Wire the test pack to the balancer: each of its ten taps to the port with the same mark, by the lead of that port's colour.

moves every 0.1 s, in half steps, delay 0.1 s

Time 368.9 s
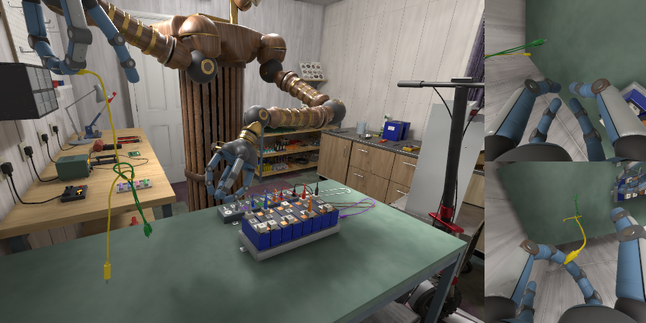C519 R433498348500600499586499448006t500488662i616500677m500513663r385500677e380445438 L486579408461571442469550581030t500525679i525500679m500475678r475500679e598532511

hold
hold
hold
hold
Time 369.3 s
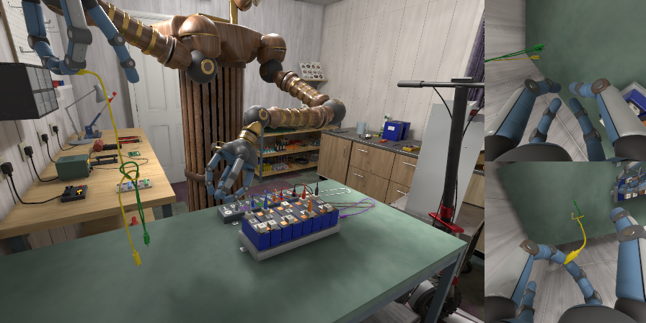C519 R433498348500600499586499448006t500488662i616500677m500513663r385500677e380445438 L486579408461571442469550581030t500525679i525500679m500475678r475500679e598532511

hold
hold
hold
hold
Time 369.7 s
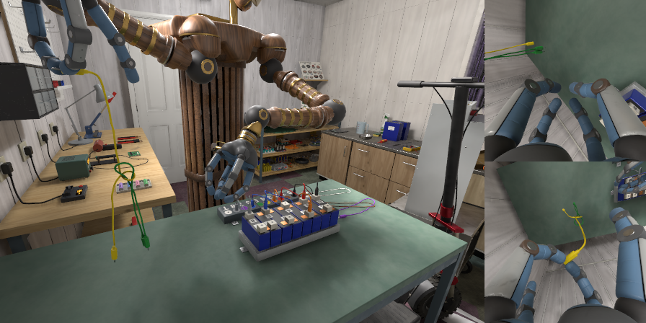C519 R433498348500600499586499448006t500488662i616500677m500513663r385500677e380445438 L486579408461571442469550581030t500525679i525500679m500475678r475500679e598532511

hold
hold
hold
hold
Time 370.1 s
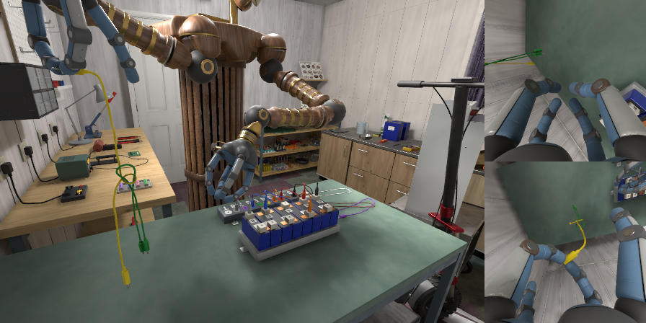C519 R433498348500600499586499448006t500488662i616500677m500513663r385500677e380445438 L486579408461571442469550581030t500525679i525500679m500475678r475500679e598532511

hold
hold
hold
hold
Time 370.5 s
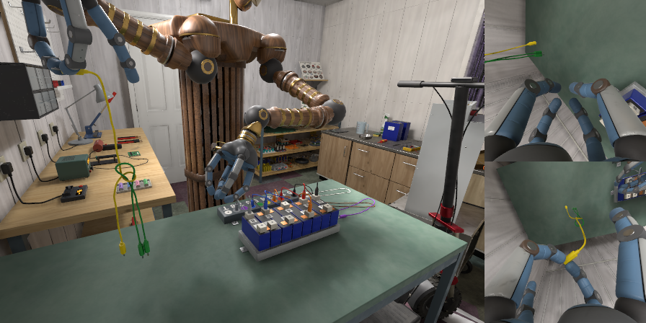C519 R433498348500600499586499448006t500488662i616500677m500513663r385500677e380445438 L486579408461571442469550581030t500525679i525500679m500475678r475500679e598532511

hold
hold
hold
hold
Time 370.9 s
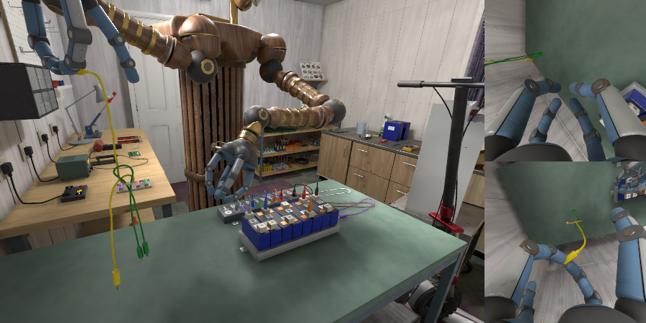C519 R433498348500600499586499448006t500488662i616500677m500513663r385500677e380445438 L486579408461571442469550581030t500525679i525500679m500475678r475500679e598532511

hold
hold
hold
hold
